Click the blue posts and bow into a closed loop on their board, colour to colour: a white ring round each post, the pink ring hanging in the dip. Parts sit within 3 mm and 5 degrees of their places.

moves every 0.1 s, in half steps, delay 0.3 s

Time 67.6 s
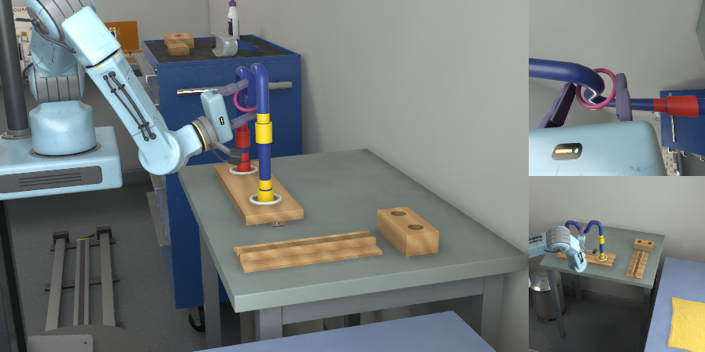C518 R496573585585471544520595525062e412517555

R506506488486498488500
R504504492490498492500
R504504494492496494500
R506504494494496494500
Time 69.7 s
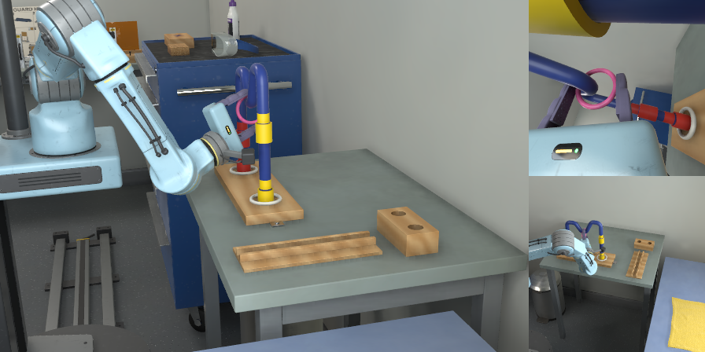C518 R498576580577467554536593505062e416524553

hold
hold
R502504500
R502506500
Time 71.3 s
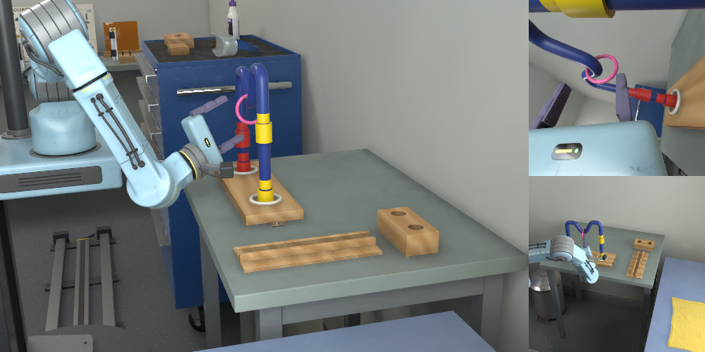C518 R487580571577467554536593505072e409526550

R469494467
R487496484
R496498496
hold
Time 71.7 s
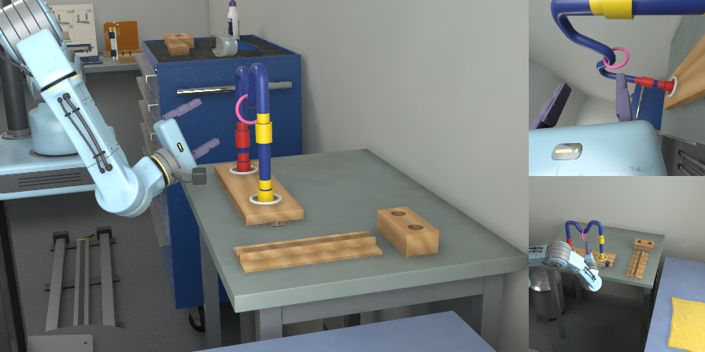C518 R477579560577467554536593505072e399526547

hold
hold
hold
hold
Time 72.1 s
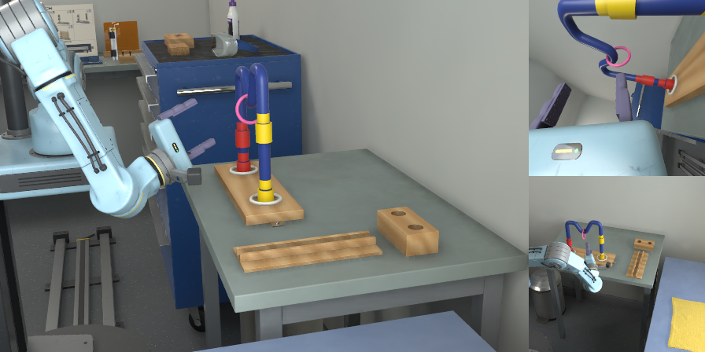C518 R476578559577467554536593505072e397526547

hold
hold
hold
hold
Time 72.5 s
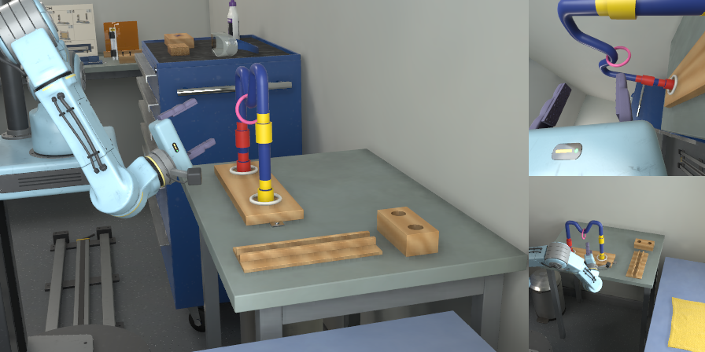C518 R476578559577467554536593505072e397526547

hold
hold
hold
hold
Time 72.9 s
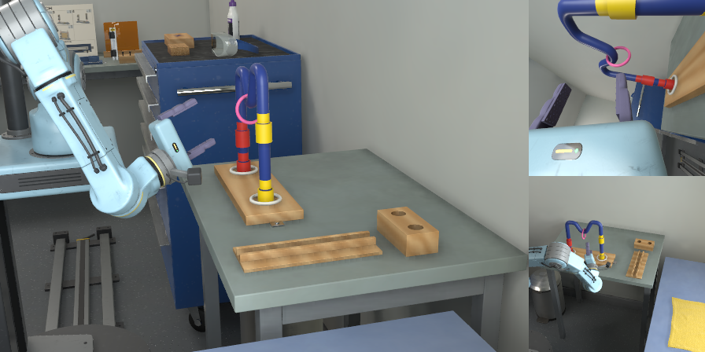C518 R476578559577467554536593505072e397526547

done
